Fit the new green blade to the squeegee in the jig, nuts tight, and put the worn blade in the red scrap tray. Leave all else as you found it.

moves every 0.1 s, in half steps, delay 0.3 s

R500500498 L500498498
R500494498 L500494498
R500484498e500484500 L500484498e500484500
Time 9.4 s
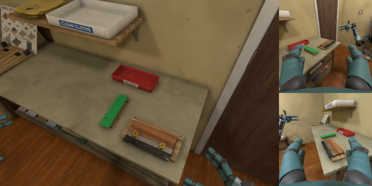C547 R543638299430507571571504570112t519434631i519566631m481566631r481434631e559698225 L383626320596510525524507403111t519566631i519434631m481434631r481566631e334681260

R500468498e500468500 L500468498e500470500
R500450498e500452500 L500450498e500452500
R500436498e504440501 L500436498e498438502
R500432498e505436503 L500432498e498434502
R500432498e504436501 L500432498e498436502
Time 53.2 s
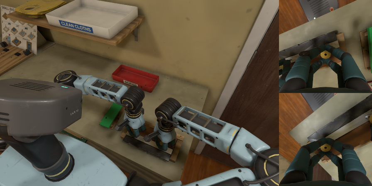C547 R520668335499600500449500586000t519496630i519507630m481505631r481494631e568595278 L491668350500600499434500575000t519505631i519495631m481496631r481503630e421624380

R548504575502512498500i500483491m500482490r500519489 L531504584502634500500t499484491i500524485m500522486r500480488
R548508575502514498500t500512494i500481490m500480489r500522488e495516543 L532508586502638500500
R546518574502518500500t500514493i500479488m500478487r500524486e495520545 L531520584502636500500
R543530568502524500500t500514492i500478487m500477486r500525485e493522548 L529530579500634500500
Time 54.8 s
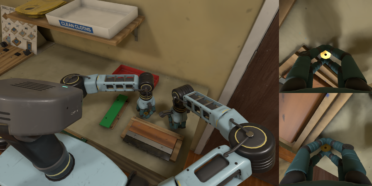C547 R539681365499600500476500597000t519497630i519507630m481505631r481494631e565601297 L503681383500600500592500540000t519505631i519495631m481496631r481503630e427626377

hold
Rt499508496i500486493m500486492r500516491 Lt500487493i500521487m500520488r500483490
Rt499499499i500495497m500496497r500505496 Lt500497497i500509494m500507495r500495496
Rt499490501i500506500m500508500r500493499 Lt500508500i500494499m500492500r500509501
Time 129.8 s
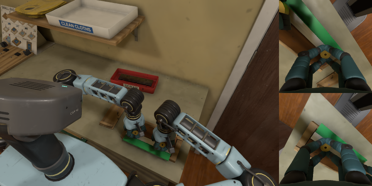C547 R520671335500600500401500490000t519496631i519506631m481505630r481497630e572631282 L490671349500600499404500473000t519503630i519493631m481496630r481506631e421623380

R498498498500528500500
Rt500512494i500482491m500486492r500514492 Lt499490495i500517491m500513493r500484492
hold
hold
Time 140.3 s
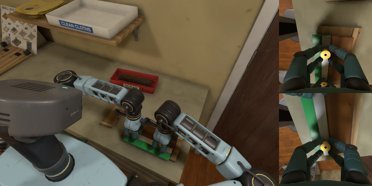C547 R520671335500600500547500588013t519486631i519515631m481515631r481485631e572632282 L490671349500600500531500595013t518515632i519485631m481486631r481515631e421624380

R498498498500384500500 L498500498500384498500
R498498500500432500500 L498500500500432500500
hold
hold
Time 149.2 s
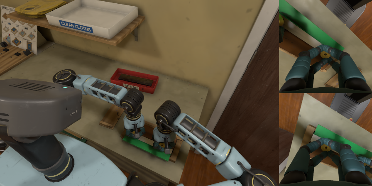C547 R520671334500600500400500509000t519494631i519501629m481508633r481501627e572632282 L490671349500600500400500492000t520499628i519493632m481501628r481509633e420623380

hold
Lm500514491
L496500499
Ri500483489
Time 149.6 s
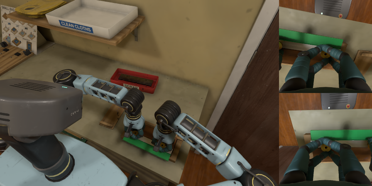C547 R520671334500600500411500546000t519492632i519500629m481509633r481502627e572632282 L491671349500600500405500531000t520498627i519490633m481503627r481511633e420622380

Ri500484490r500514492 Lt499493496i500529483m500513491r500471483
Rt499508495i500496496m500485491r500502498 Lt499504501i500516491m500501498r500484491
Rt499485500i500521503m500510498r500477504 Lt499526505i500490498m500476505r500509498
Rt500471499i500538503m500528498r500460504 Lt499539504i500472498m500459504r500527498
Rt500471499i500544503m500529498r500455504 Lt499533503i500469499m500456505r500528499
R498500500500502500500i500546501m500522499r500460501 Lt499521499i500474499m500463501r500522499
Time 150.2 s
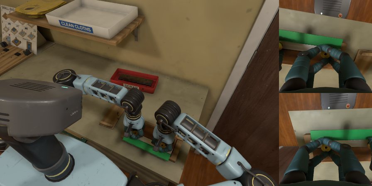C547 R520671334500600500411500547000t519491632i519500628m481510633r481502627e572632282 L490671349500600500405500532000t520498627i519490633m481503627r481511633e420622380

Rt500493499i500518499r500484499 Lt499509499i500488499m500485499
Ri500503500r500497500 Li500496500m500496500
Ri500496501r500503500 Lm500501500
hold
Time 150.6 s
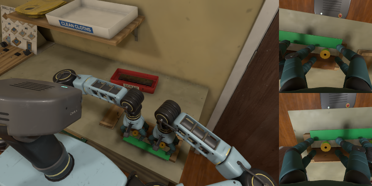C547 R520671335500600500412500547061t519461631i519538631m481536631r481461631e572632282 L490671349500600500405500532057t519536632i519463631m481463632r481536632e420622380

Rr500502500 L498498498
R498496498500496500500 L498496498500496500500
R498490498500492500500 L498490498500492500500
R498480498500482500500 L498482498500484500500
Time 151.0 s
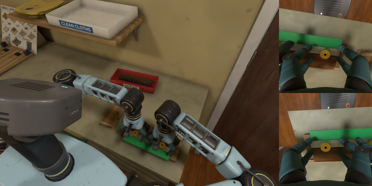C547 R520671335500600500412500548065t519460631i519541631m481540631r481458631e572632282 L490671349500600500405500532065t518540631i519459631m481459631r481541631e421622380

R500472498502472500500 L496472501500474498500
R506460497506462501500 L491460506501464494500
R517452493510452502500 L481450511502456488500
R533444489519444507500 L467444521501452480500
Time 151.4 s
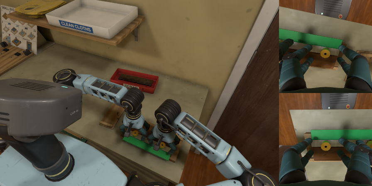C547 R520669335500600500410500543065t519460631i519541631m481540631r481459631e572631282 L490670349500600499404500527065t518540631i519459631m481459631r481541631e421622380

R550442484530438508500 L454442531501452469500
R566440480540434508500 L440440542500456462500
R575440476546432507500 L432440547499458456500
R575442476547436505500 L432444547497464456500
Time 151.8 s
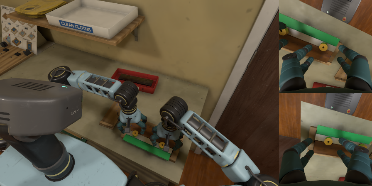C547 R523662334496600506402495518065t519460631i519541631m481540631r481459631e573629278 L488662351507600501400507504065t518540631i519459631m481459631r481541631e416619381

R569448477545442501500 L438450542497470458500
R554458483536454500500 L451462534497478468500
R539470488526468498500 L466472526499484478500
R523482492 L480484515498490488500
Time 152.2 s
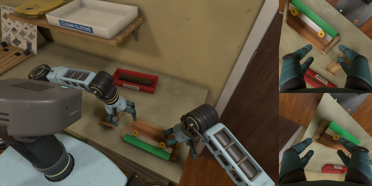C547 R534653331486595526402490481065t519460631i519541631m481540631r481459631e572621253 L478653359530595504406530482065t518540631i519459631m481459631r481541631e396619384

R512492496508490499500
R504496497502496500500
hold
hold
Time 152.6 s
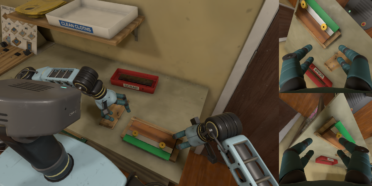C547 R540648330480591536407494463065t519460631i519541631m481540631r481459631e567615237 L473649363541591507413541474065t518540631i519459631m481459631r481541631e382620382

hold
hold
hold
hold
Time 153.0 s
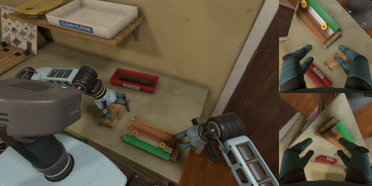C547 R541648330480591536408495462065t519460631i519541631m481540631r481459631e566615237 L473648363541591507413541473065t518540631i519459631m481459631r481541631e381621382

hold
hold
hold
hold
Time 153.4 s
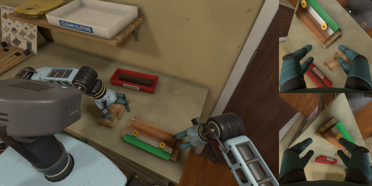C547 R541648330480591536408495462065t519460631i519541631m481540631r481459631e566615237 L473648363541591507413541473065t518540631i519459631m481459631r481541631e381621382

hold
hold
hold
hold
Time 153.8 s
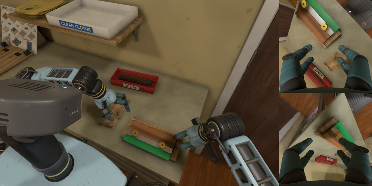C547 R541648330480591536408495462065t519460631i519541631m481540631r481459631e566615237 L473648363541591507413541473065t518540631i519459631m481459631r481541631e381621382

done
